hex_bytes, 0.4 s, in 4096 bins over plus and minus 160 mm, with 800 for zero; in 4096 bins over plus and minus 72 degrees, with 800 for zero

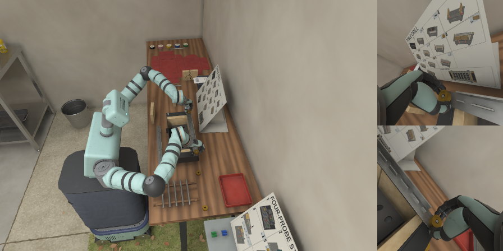R 41 1033 806, 0 100 0, 97 0 24, 24, tips 13 20 105, 20 57 105, 6 56 105. L -3 1034 1143, 0 100 0, -54 0 -84, 24, tips 13 -20 105, 20 -57 106, 5 -56 105. Base. Camera 2026, 0 72 70, 100 0 0

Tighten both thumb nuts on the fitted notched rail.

800800800800800800BF48058307F47FB7C27FC7FA7EC7FE800800800800800800EF181F6AC7817F188D7C47FA8787BF800800800
